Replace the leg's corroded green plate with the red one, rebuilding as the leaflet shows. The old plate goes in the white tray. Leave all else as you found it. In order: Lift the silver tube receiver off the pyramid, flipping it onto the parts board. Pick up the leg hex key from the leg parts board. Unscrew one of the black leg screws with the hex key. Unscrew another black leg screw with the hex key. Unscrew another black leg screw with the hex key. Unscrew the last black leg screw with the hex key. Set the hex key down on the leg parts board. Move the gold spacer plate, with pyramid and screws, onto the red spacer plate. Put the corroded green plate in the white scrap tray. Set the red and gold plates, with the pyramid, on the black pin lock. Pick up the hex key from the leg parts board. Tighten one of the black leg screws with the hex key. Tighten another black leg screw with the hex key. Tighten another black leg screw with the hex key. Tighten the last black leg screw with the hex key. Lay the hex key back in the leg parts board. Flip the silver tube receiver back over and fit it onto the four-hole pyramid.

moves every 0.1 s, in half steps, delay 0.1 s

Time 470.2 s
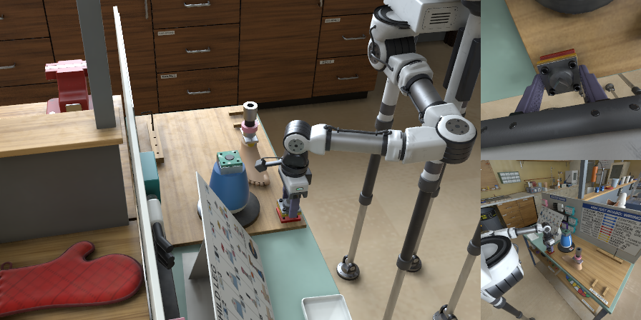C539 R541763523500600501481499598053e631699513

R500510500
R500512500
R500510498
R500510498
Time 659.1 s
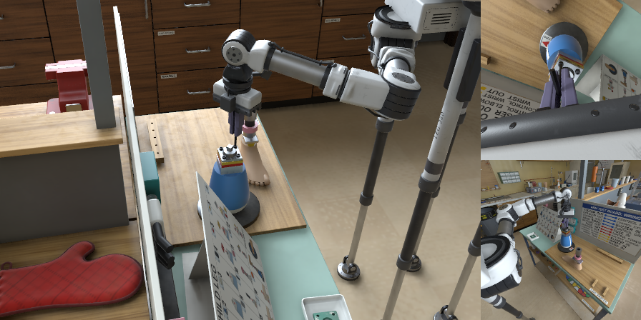C539 R505710534499600501563502422004e592669513

R500504502500622500500e492520498
R500498500500598500500
R500490502502554500500
R500484502502490500500
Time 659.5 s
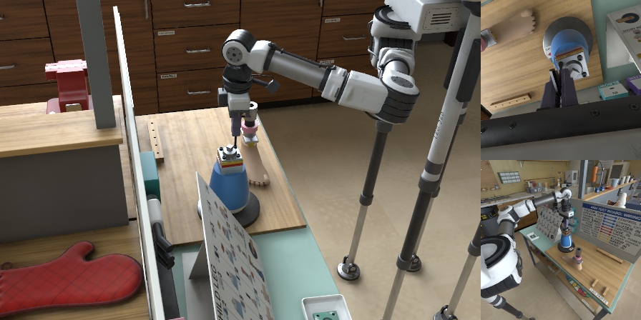C539 R504710534499600501503501400004e591672513

R500488502500430500500e503480503
R502496498500390498500e505474503
R500500498500376498500
R500500500502374498500e505478503
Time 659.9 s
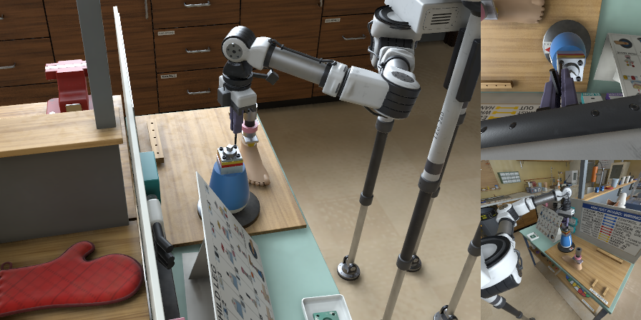C539 R504708534499600502569502428004e591668514

R500500500500376498500
R500498500500376498500e507470506
R500498500500374500500
R500500500500374500500e507468508
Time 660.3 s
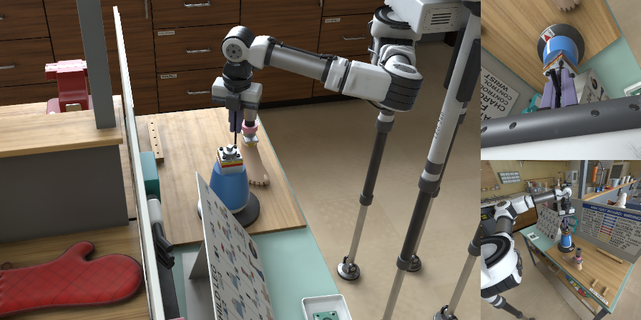C539 R505708534499600501600501506004e592663515

R500500500500374498500
R500500500502374498500
R500500500502374498500
R500500500500376498500e503476507
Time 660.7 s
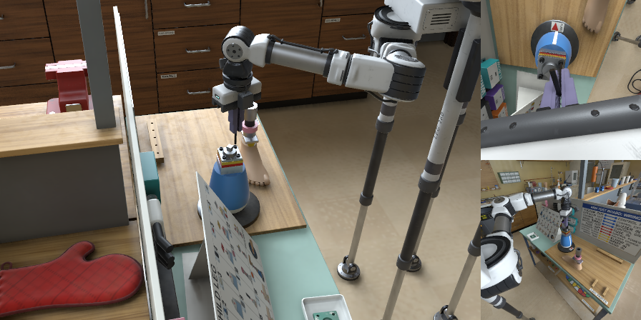C539 R505708534500600502569499573004e593659516

R498498500500376498500
R498498500500376500500e501488504
R500500498500374500500
R500502500500374498500e502504498
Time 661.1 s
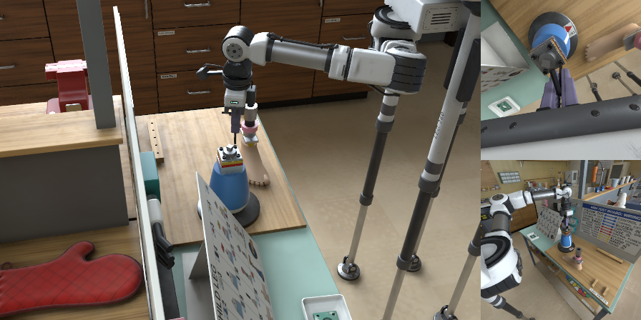C539 R504708534499600501479499598004e593656517

R500500500502374498500e498504498
R500502500502374498500
R500502498500374498500
R500504500500396500500
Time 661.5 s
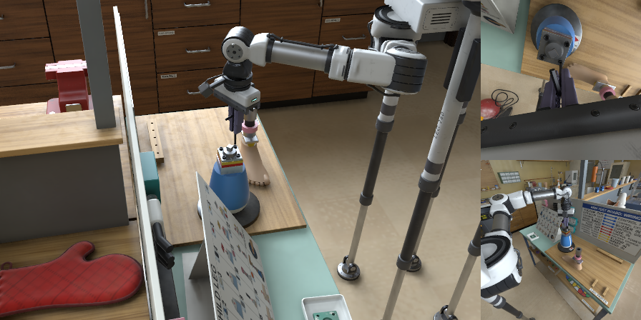C539 R504709534500600502417499556004e593655517

R500504502500436500500
R500508500500470500500
R500510500
R500510500
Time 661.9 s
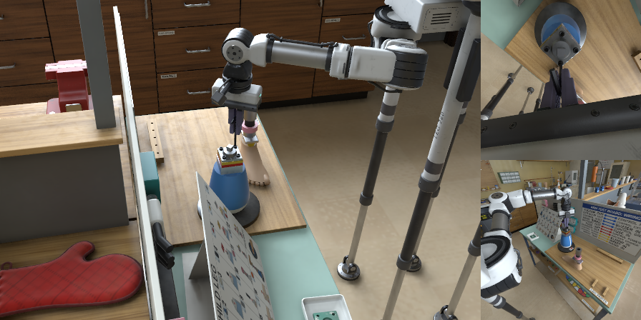C539 R504710534500600501404499528004e594654517

R500508500
hold
hold
R500508500500544500500
R500508500500588500500
